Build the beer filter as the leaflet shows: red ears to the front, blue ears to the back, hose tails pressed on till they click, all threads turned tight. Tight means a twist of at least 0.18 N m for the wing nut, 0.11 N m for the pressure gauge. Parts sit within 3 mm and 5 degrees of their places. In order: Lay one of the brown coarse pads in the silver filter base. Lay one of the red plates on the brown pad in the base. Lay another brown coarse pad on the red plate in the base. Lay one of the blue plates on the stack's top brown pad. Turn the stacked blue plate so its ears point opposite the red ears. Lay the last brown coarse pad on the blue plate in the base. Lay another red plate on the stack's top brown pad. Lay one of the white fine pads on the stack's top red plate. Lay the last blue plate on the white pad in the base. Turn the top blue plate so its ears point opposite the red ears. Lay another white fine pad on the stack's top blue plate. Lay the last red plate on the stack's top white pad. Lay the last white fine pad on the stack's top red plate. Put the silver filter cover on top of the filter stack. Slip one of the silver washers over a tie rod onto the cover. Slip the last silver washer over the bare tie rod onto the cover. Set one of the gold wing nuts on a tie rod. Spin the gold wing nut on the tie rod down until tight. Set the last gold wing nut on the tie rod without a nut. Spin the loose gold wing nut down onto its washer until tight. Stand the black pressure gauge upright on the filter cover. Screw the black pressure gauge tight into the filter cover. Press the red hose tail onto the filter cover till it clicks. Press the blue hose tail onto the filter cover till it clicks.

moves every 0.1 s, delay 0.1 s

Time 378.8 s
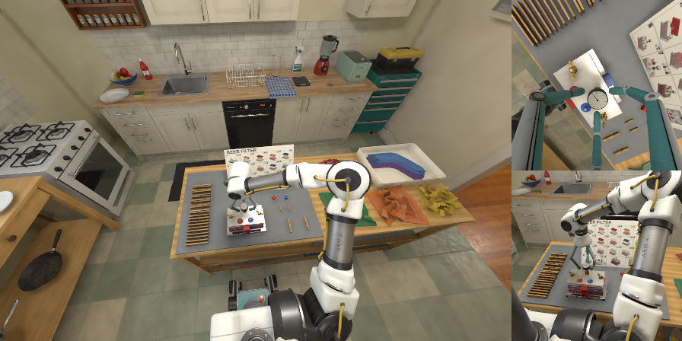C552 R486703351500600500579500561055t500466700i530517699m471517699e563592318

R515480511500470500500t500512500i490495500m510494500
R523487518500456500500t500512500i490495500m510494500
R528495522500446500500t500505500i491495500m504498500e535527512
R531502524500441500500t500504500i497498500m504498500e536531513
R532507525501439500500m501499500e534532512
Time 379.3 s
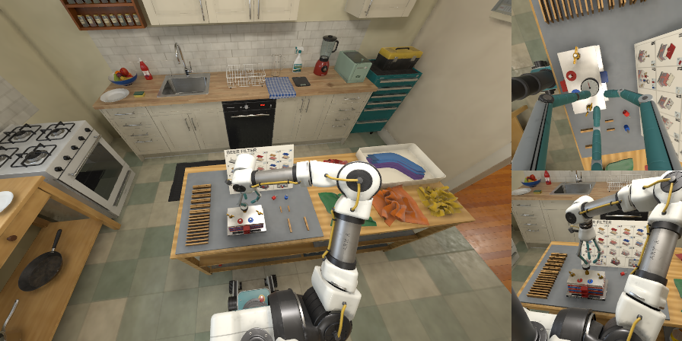C552 R493698357500600500542501591028t500480700i517510699m482511699e574598321

R532510525501438500500t500507498i495497498m507496498e533534512
R533514525501437499500t500501500i499499500m501499500e531535511
R532517525501437499500t500504499i495497499m505497499e528535510
R532520524500437499500t500497501i502501501m498501501e526534508
R532523524500438500500e524534507
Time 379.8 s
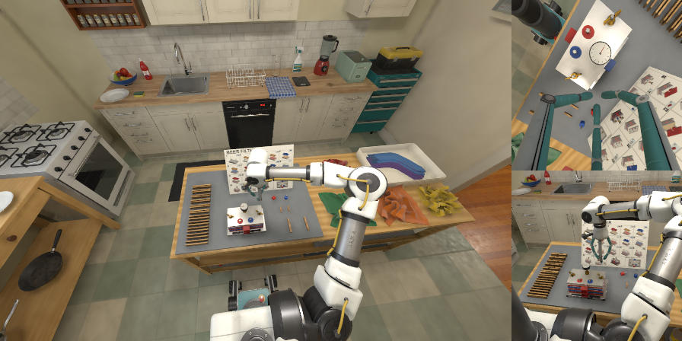C552 R506702368500600500461500592018t500485699i514508698m487508698e585611325

R532525524500438500500i502501501e523534506
R532528525501437500500e522534505
R532531525501436500500e520534505
R532534525501437500500e518535505
R532537524501437499500e516533504
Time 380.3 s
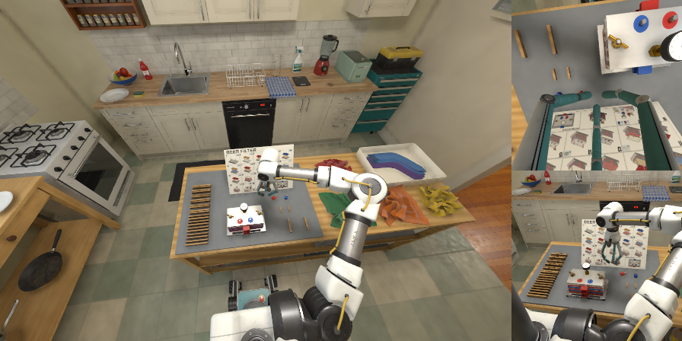C552 R518713378500600500406500533023t500482699i516509699m485509699e593624327

R532540524501438499500e515534503
R531543523501439499500e512532503
R528542522501444500500e510531503
R524538519500452500500e507528503
R517527513501465500500e505520502
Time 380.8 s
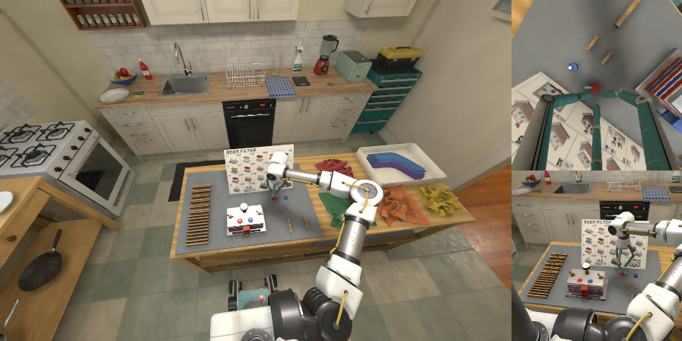C552 R530729387500600500410500455023t500482699i516509699m485509699e598636328

R510515507501479500500
R504506502
hold
R499500499
hold
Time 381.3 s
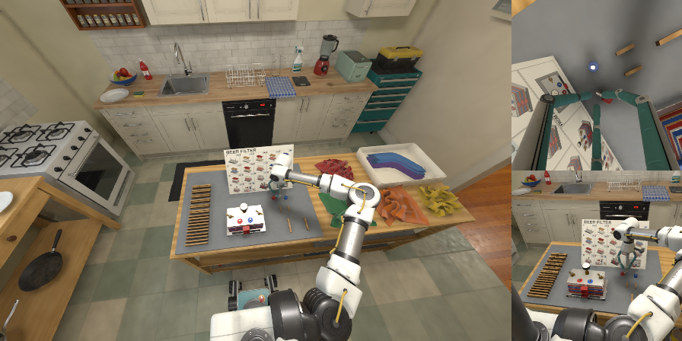C552 R533735390500600500424500435023t500482699i516509699m485509699e598638328

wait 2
R499501498
R500504498
R500510497
R500514497
R500515497
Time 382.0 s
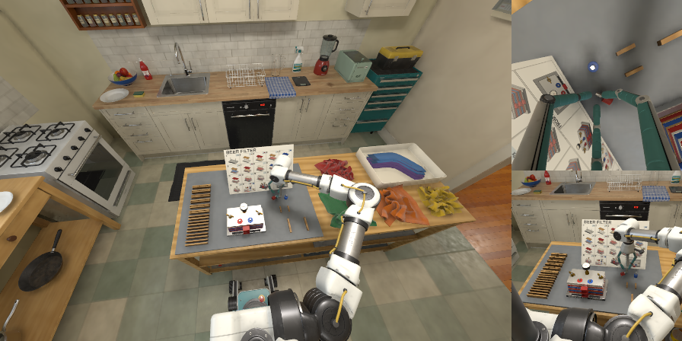C552 R534737390499600500424500435023t500482699i516509699m485509699e598640329

R500514497
R500511497
R499507498
hold
R499500499500500499500
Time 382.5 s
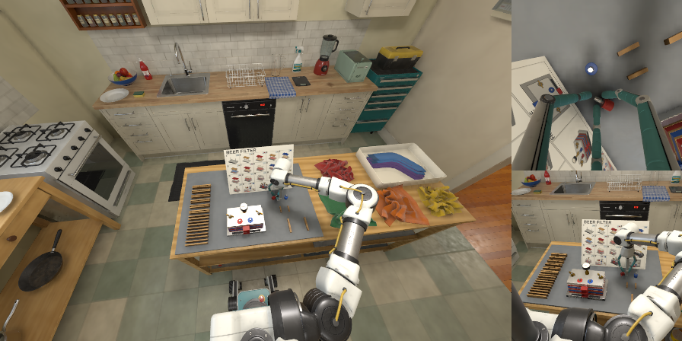C552 R534742389499600500424500435023t500482699i516509699m485509699e599642329

hold
Rt500505500i496498500m503498500
hold
Rt500505500i496498500m504498500
Rt500504500i496498500m504498500
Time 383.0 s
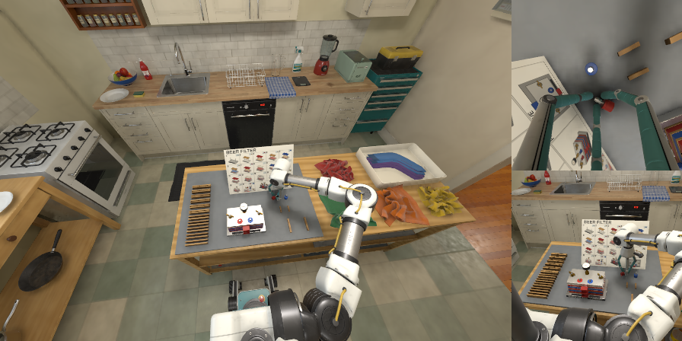C552 R534742389500600500424500435015t500487699i512507699m487507699e598642329

Ri496498500
Rt500502499i497498499m502499499
Rt500503498i496497498m504498498
Rt500504499i495497498m505497498
hold
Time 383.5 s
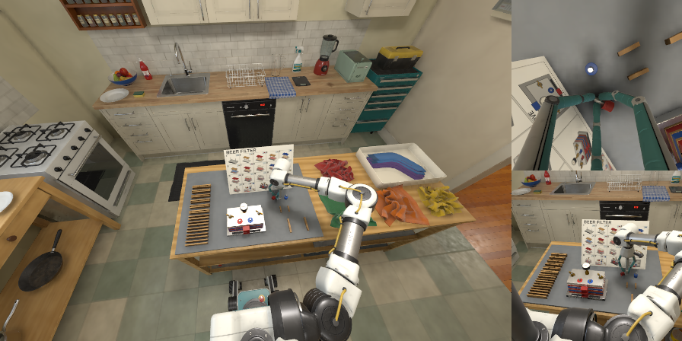C552 R534742389500600500424500435009t500490698i509505699m490506699e598642329

hold
hold
hold
R499496499
R499493499500499500500
R498485498502497498500
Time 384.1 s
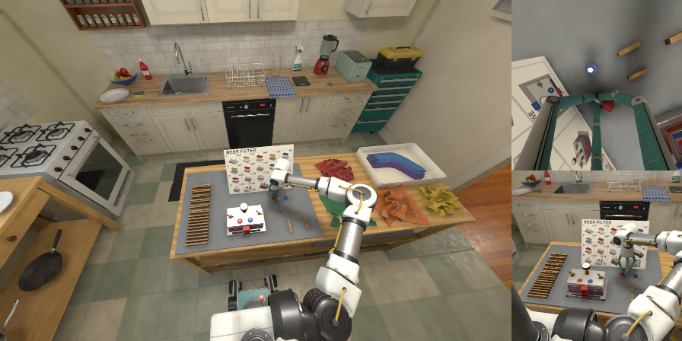C552 R534742389500600500424500435008t500491699i509505699m490506699e598642329

R497477497505494495500
R495472495512488489500e498480497
R493471492519482482500e496476497
R492472490527476478500e494475497
R491474488532472476500
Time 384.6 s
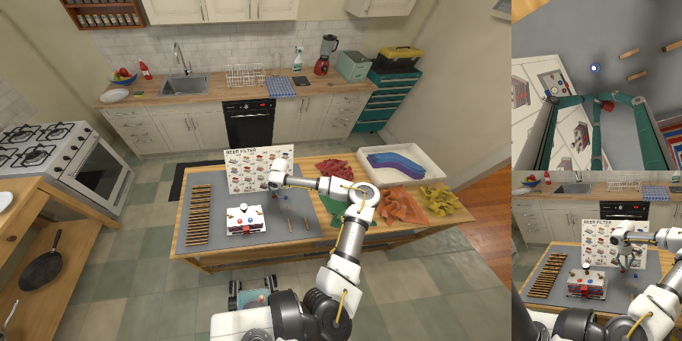C552 R533733389511598514434518427008t500491699i509505699m490506699e597634328

R492476487536469477500e506494495
R492478486538468479500e517522495
R494478487540468483500e529539491
R495478488542469487500
R497478489543470491500
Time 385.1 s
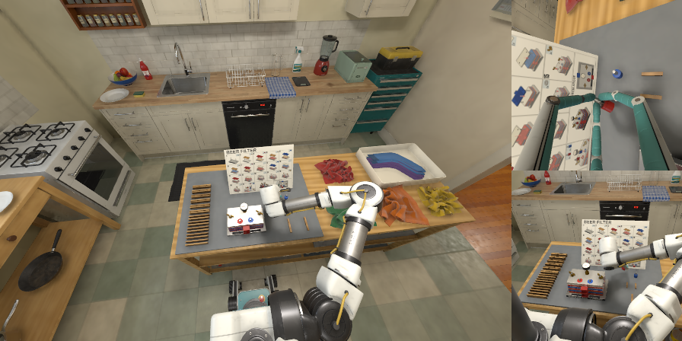C552 R532724389520574564477567430008t500491699i509505699m490506699e603640326

R497480489542470494500e543547473
R498491490538473497500e545558467
R499505492533476499500e542563464
R500526493524483499500e531567468
R500545495515489499500e518566474
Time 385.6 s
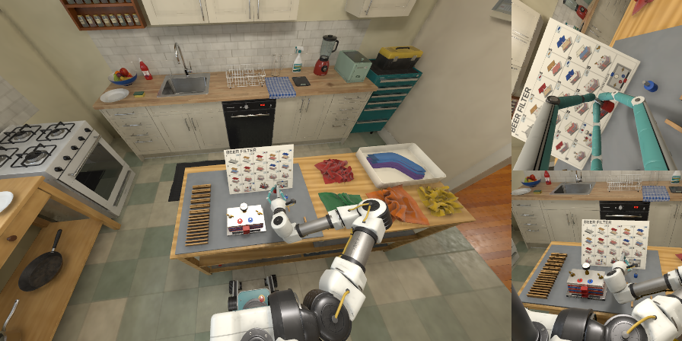C552 R529717388494532595500595468008t500491699i509505699m490505699e617661317

R500551496e508559480
R500547498e503547485
R500533499e501533488
R500519499e502521490
Re503511492
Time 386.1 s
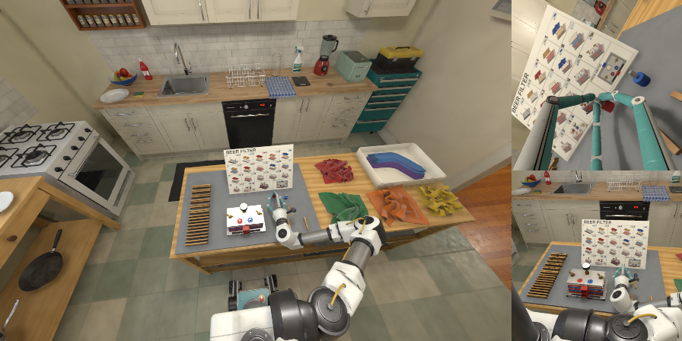C552 R529733387488523597503597477008t500491699i509505699m490506699e618679311

R499502499i496498499m505499499
hold
hold
hold
R500502499504500500500
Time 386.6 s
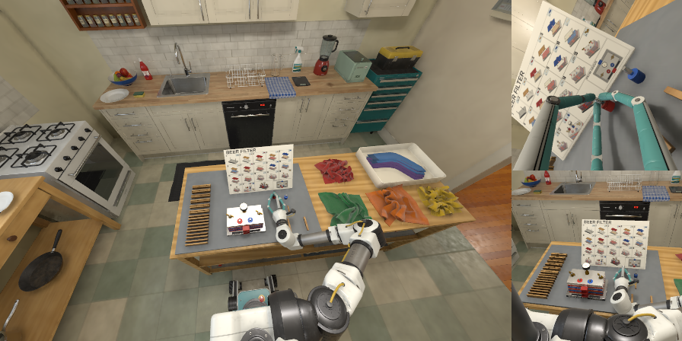C552 R529734387487523596503597477008t500491699i509506699m490506699e619680311

R500506498507500501500
R499508497507500501500
R499508496506500501500
R499504495
R500503495i496499499m503498499
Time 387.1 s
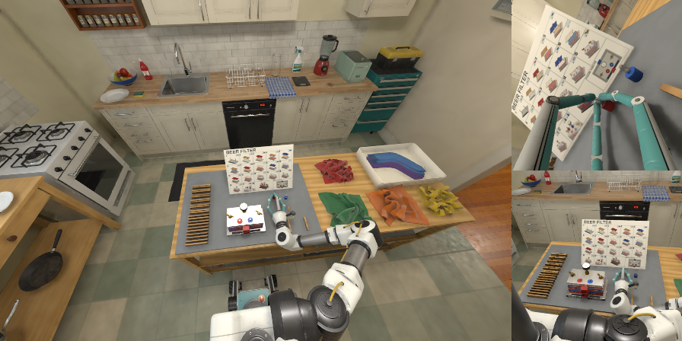C552 R529736387487516598502599484008t500491699i510506699m491506699e617684311

Rt500501500i499500500m501500500
Rt500499500i500501500m500501500
Ri501501500m499501500
Rt500499500i502502500m498502500
Rt500498500i502502500m498502500
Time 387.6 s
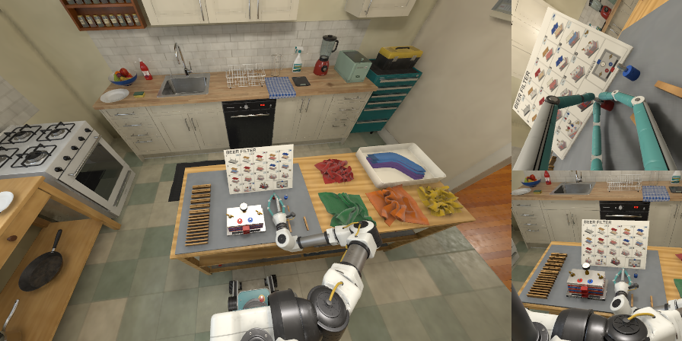C552 R529737386487515598501599485011t500489699i511506699m489506699e617684311

Rt500494500i505503500m495503500
Rt500491499i506504500m494503500
Rt500493500i505503500
hold
hold
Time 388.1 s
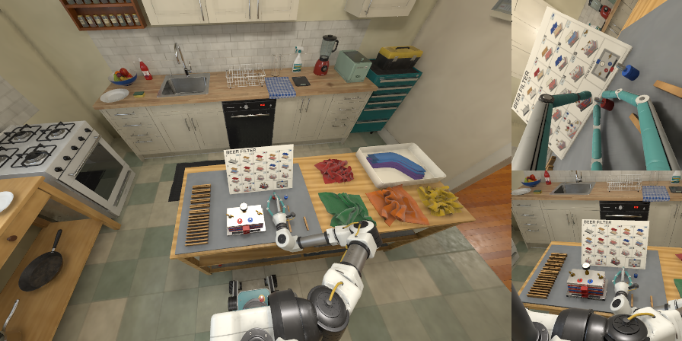C552 R529737386487515598501599485028t500479699i518510700m482510699e617684311

hold
R499495499
R499490499
R499480499
R499471499i499500500
R499458499t500504499i494497499m505497499e512481494
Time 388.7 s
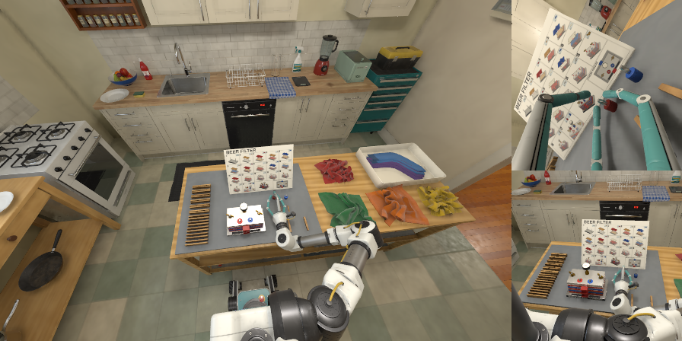C552 R529733386487515598501599485028t500479699i518510700m482510699e618682310

R499449499499501500500t500502500i499499500m501499500e512477495
R498447500495505500500t500504499i495497499m505497499e506477501
R497452500489511501500t500499501i503501501m498501501e496479511
R494468501479519501500i502501500
R492484502471527502500
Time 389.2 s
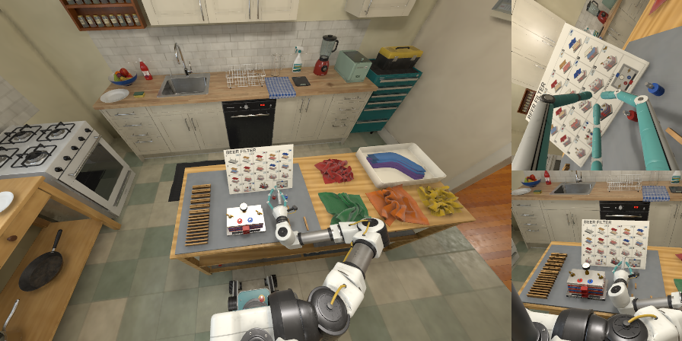C552 R529716387496524597498597476024t500481700i516509700m484509699e618675313

R492498502464532504500i501501500
R492505502460535507500
R494508502459537512500e453487537
R495510503459538516500e460472531
R497511504460538521500e474456522
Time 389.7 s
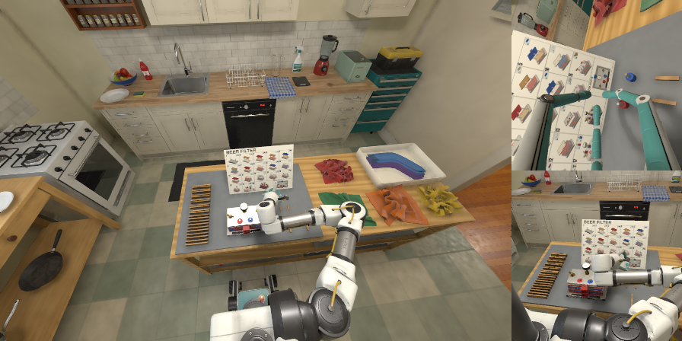C552 R530720388529568567469573439025t500481700i517510699m483510700e599670329

R499511504462539525500e486457513
R501511504466539530500e499473503
R502511503470538532500e508492496
R503511503475535532500
R504510503480530529500
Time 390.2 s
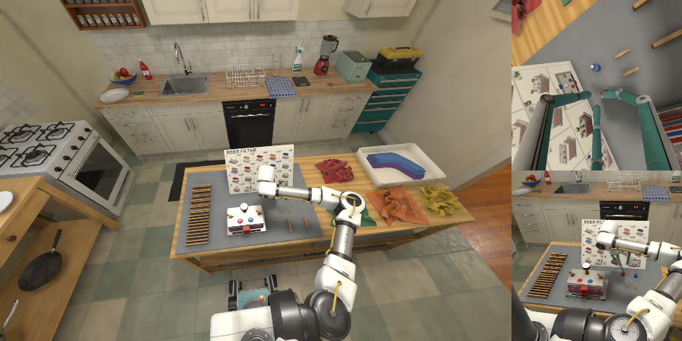C552 R530727386519597515420524445025t500481700i517510699m483510700e597660331

R503508502486522522500
R502505501492514514500
hold
hold
hold
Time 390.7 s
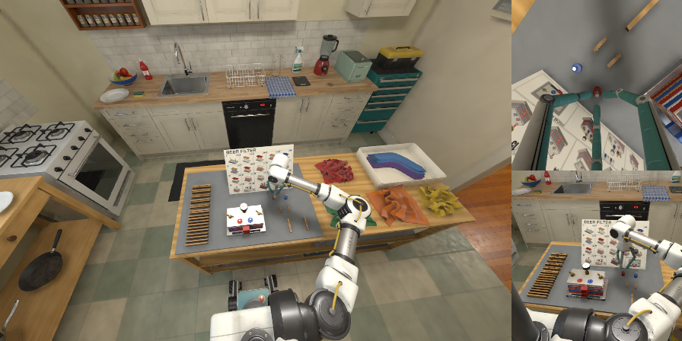C552 R530730386500600500408500461025t500481700i517510699m483510700e601663328

hold
R499500498500504500500
R499502498500508500500
R499506498500516500500
R499510499500522500500
R499513499500524500500
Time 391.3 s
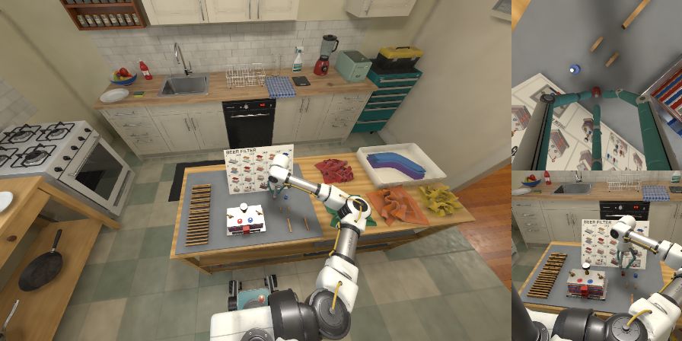C552 R530731386500600500404500471025t500481700i517510699m483510700e601664328

R499515499500523500500
R499515499500516500500
R499514499500510500500
R499510499
R499506499t500504500i498498500m503498500
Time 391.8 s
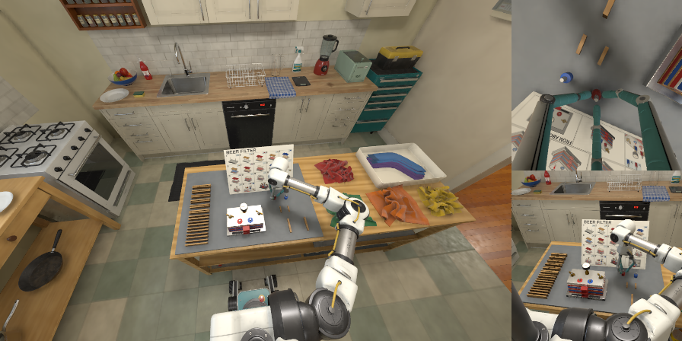C552 R530737386500600500400500494025t500481700i517510699m483510700e601667328

R499503499t500506500i496497500m505497500
Rt500506500
Rt500506500i496498500m505497500
Rt500506500i496498500m505497500
Rt500501500i496498500m505497500
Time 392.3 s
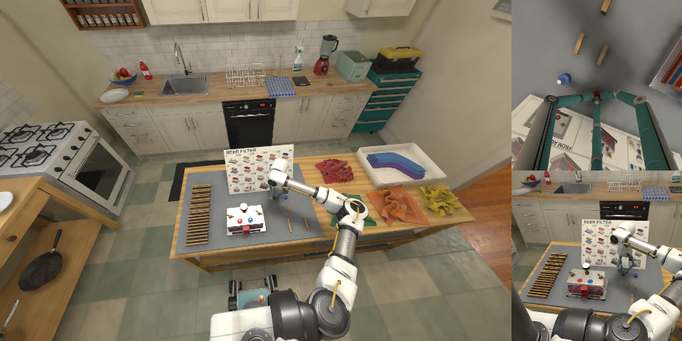C552 R530738386500600500400500495013t500488700i512507699m489507700e601668328

Ri495498500m506497499
Rt500502499i499500499m502499499
Rt500508498i493497497m507496497
Rt500512496i488493495m513493494
Rt500514495i483491493m517490493
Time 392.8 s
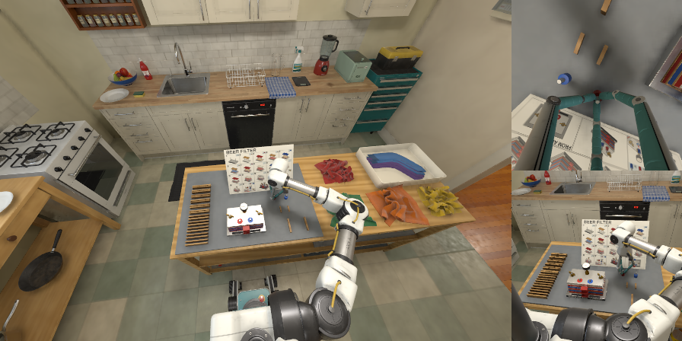C552 R530738386500600500400500495008t500492699i511506699m491505700e601668328

hold
hold
R500497499
R499494498
R499485497
R497474495e501488501
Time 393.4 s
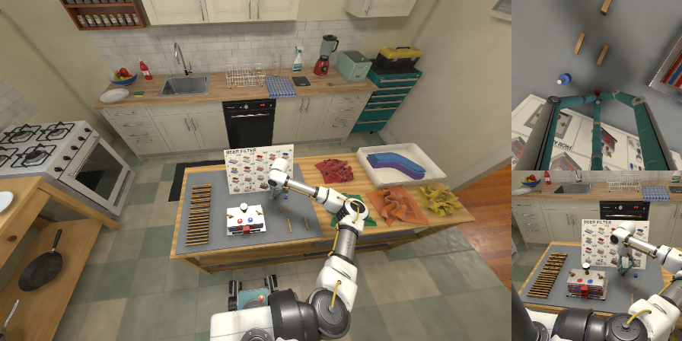C552 R530738386500600500400500495008t500492699i511506699m491505700e601667328

R493461488e502480501
R489452480
R483445470
R479443463
R474444457
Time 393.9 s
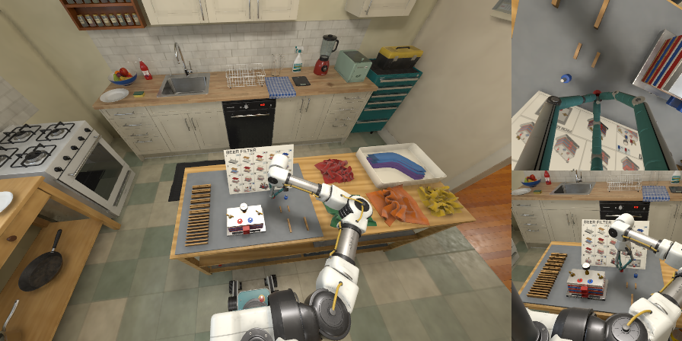C552 R526722380500600500400500495008t500492699i511506699m491505700e602659328

R471447454
R467452452e491474505
R463458451e487466506
R457465450e482465508
R451472450e475469511
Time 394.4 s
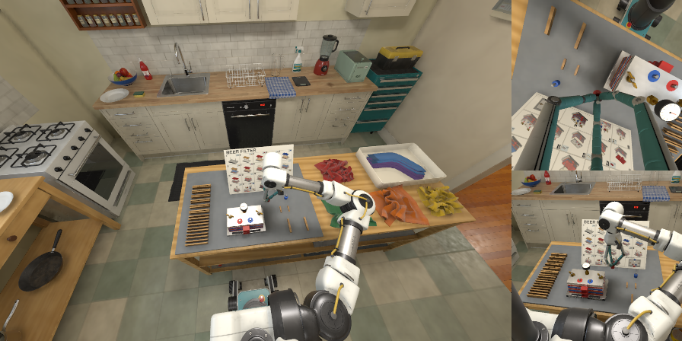C552 R515703362500600501400500495007t500492699i511506699m491505700e598648330

R446482452
R442491455
R440504460
R441515463
R447522470
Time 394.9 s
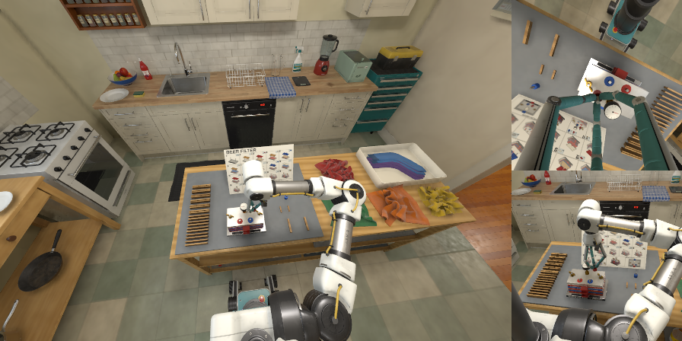C552 R495698345500600500400500495007t500492699i511506699m491505700e582641337

R455524475
R469519483
R481512489
hold
hold
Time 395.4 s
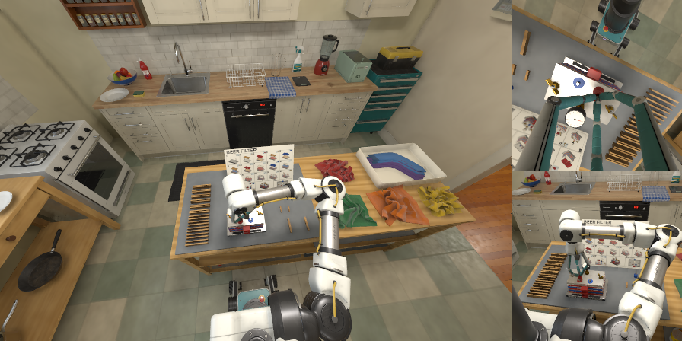C552 R481706337500600500400500495007t500492699i511507699m491505700e572644340

hold
hold
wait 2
R500500500500500501500
R501502500501500502500
R501503500501500503500
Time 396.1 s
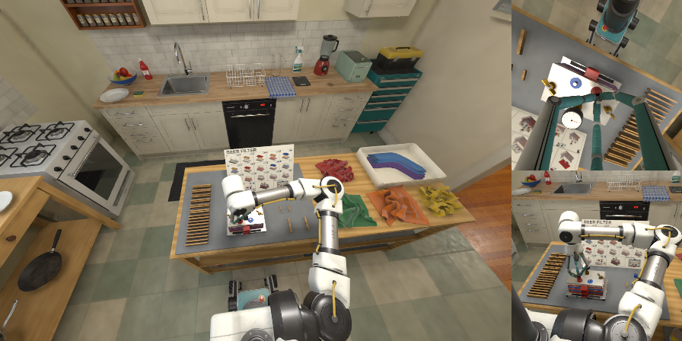C552 R481706337499600500400499495007t500492699i511506699m491505700e572645340

R501504500501500504500
R500504500
R500504500
R500503499
R500503499
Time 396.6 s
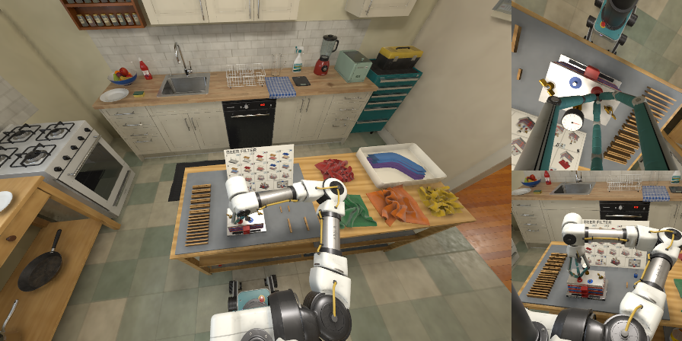C552 R481708337496600501400496495007t500492699i511506699m491505700e575647340

R499503499
R499504499
hold
hold
hold
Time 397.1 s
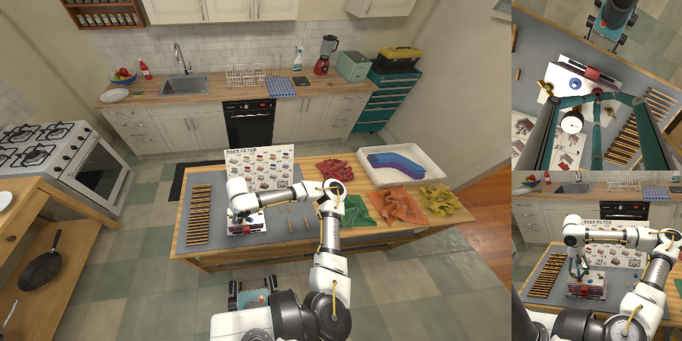C552 R481710337496600501400496495007t500492699i511506699m491505700e575648340

hold
hold
hold
R499500499
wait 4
R499502499
R499504499
R499507499
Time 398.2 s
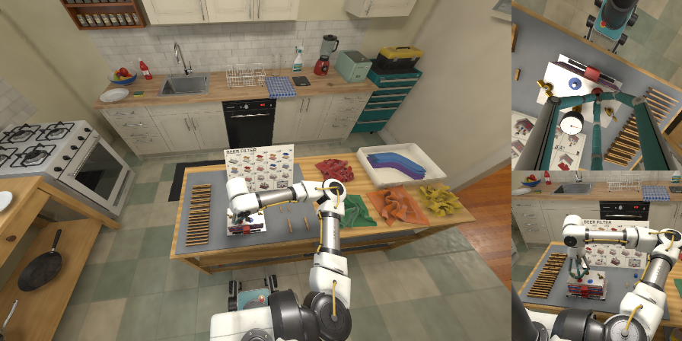C552 R481710337496600501400496495007t500492699i511506699m491505700e575648340

R499509499
R499511499
R499514499
R499517499
R499519499
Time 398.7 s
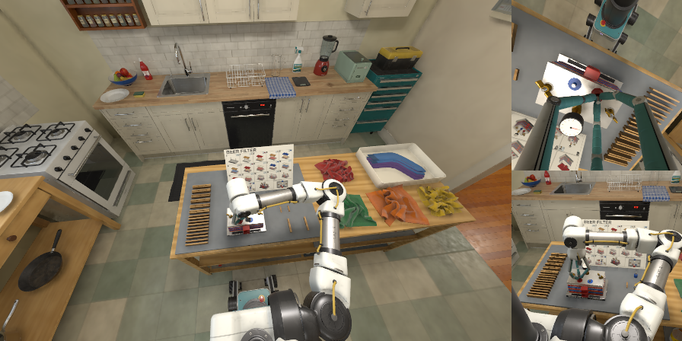C552 R481711339495600501400495495008t500492699i511507699m491506700e575649341

hold
hold
hold
R499512499t500511497i485491495m515491494e503501499
R499506499t500509498i488493496m512492495e502499499
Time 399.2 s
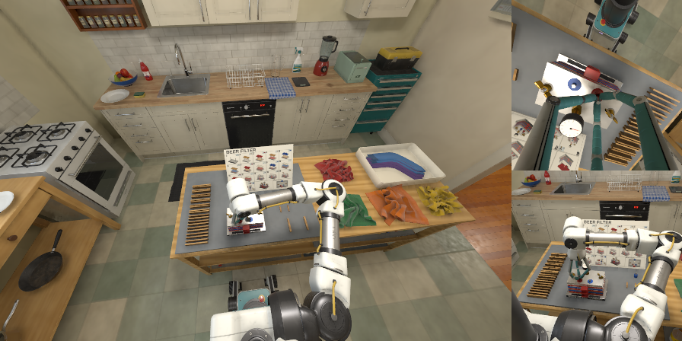C552 R480712339495600502400495495008t500492698i511507699m491506699e574650342

R499500499t500507498i490494497m510494496
R499495499500500499500t500506499i492495498m508494497
R499494499t500505499i493495498m507495497
R499494498t500504499i494496498m506496498
hold
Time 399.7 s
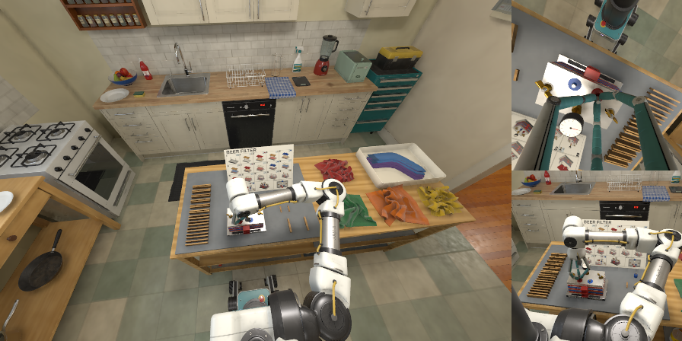C552 R481711338496600501400496495007t500492699i511506700m492505699e575648340

Ri495498499m504498499
Rt500503499i496498499
hold
Rt500502500i497498499m503499499
Rt500501500i499499500m501499500
Rt500499500i501500500m499500500
Ri501501500m499501500
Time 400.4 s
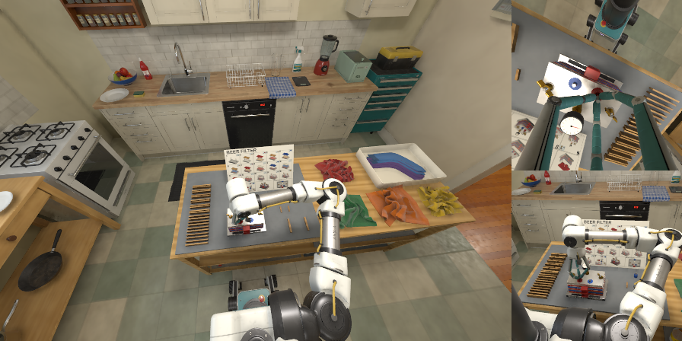C552 R481711337496600501400496495007t500492700i511506700m491504700e575648340

Rt500498499i502501499m498501499
R499499499t500497500i502502500m498501500
Rt500493500i505503500m495503500
Rt500492500i505503500m493504500
Rt500493500i503502500
Rm497502500
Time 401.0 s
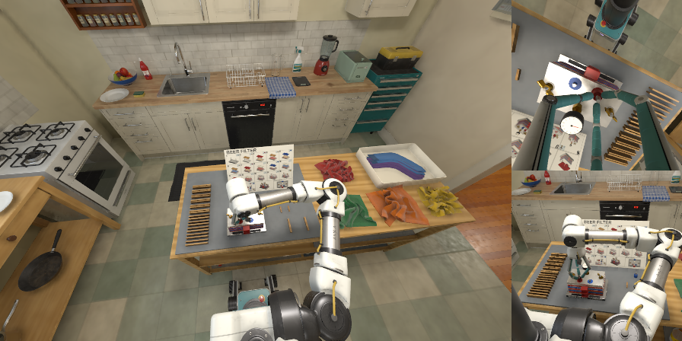C552 R481710338496600501400496495022t500483699i517510700m485508700e575648340

hold
R499499499
R499497499
R500491499
R501482500
R507472505
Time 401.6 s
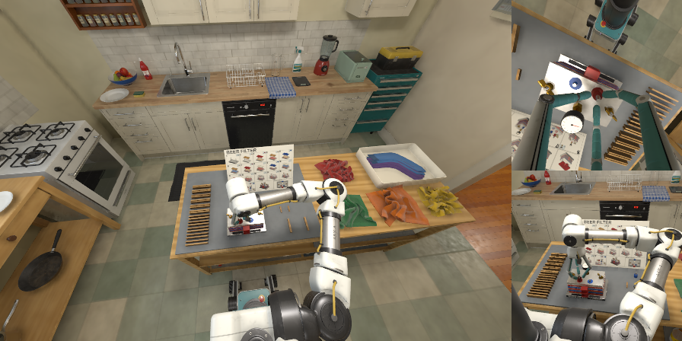C552 R481708338496600501400496495026t500481699i517510700m483509700e575647340

R515464510
R527459519
R538459526500500499500
R546465531
R551473535
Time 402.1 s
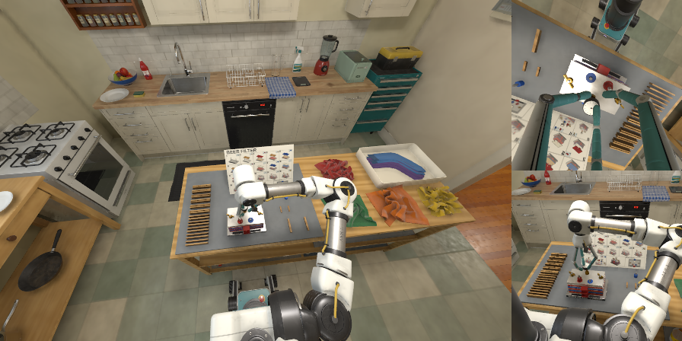C552 R492694346496600501400496495026t500481699i517510700m483509700e584641336

R554483537499500498500
R557492539e539503483
R558503539
R558512539
R556520538
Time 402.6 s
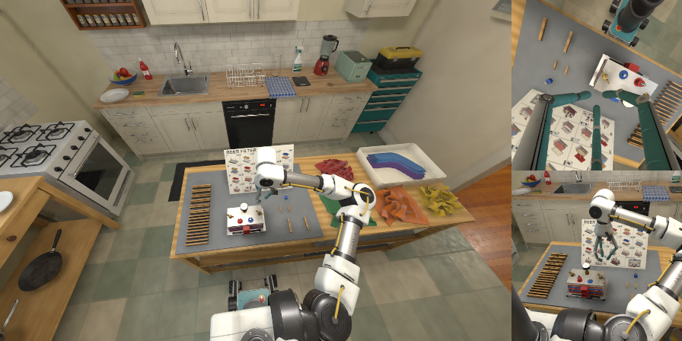C552 R513692361497600500400497495026t500481699i517510700m483509700e598642330

R553527537501501498500
R550533535
R548539533500500498500
R546545531e521521486
R544550529500500498500
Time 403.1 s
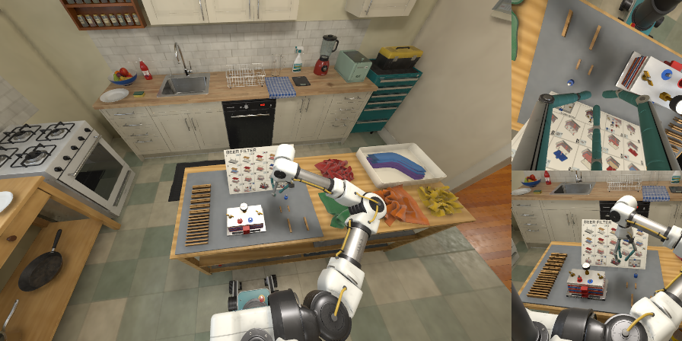C552 R533705375498600500400498496026t500481699i517510700m483509700e608651324

R540554527
R537554525
R531550521
R525542517
R517529511
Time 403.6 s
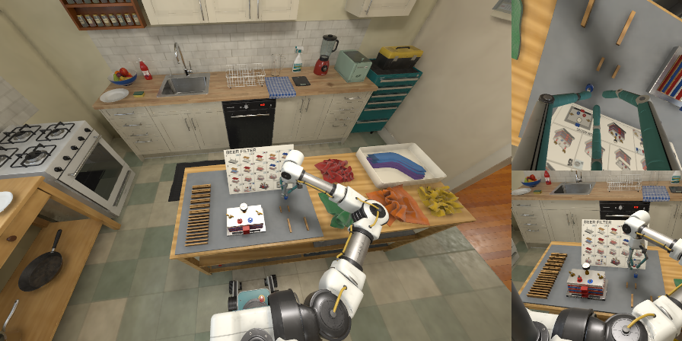C552 R547725385500600499400500496026t500481699i517510700m483509700e612659321

R510517506
hold
hold
hold
R499499499
hold
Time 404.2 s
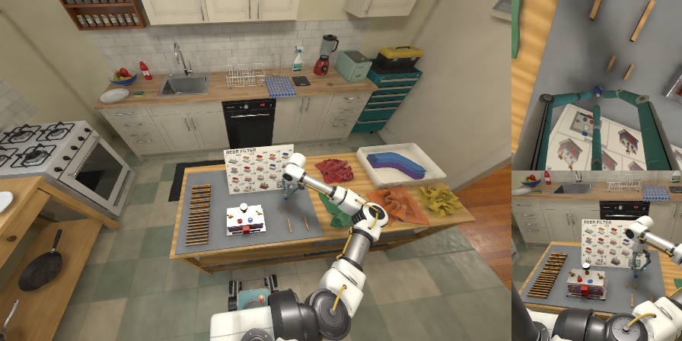C552 R549730387500600500400500496026t500481699i517510700m483509700e613661320

hold
R499500499500503500500
R498502499500508500500
R498506498500515500500
R498509498500522500500e500501500
R498512497500524499500e500504499
R499514498500523500500e500503500
